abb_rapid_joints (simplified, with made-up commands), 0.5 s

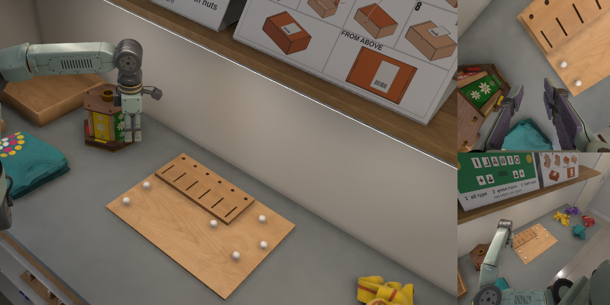R joints -59 109 79 104 69 96 -8, 694 33 153, 0 1 -100, -64 -77 0, 36. Torso joints 611. Base. Camera -28 -775 1025, 63 41 -66, 61 -79 9
MoveAbsJ [-59.1,109.1,79.3,103.8,69.0,95.8,-7.7], v10, fine, tool0;
g_MoveTo 36.2;
Set_torso [610.8];
Set_base [0.0,0.0,0.0];

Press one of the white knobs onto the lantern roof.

MoveAbsJ [-52.6,106.5,85.9,114.5,73.0,86.7,-24.9], v300, fine, tool0;
Set_base [0.1,0.0,0.0];
